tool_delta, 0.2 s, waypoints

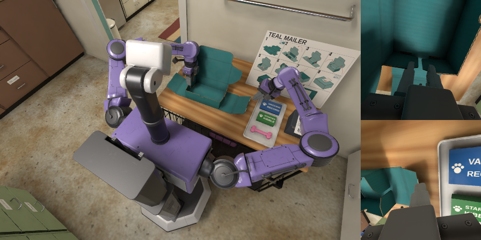R 361 727 582, -33 91 24, 82 40 -42, 0. L 13 724 722, -2 100 -3, -47 -3 -88, 27. Base. Camera 798, -6 85 53, 100 7 0

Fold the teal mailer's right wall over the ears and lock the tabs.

R499517534507493501500 L499500507500500500501 B500500500
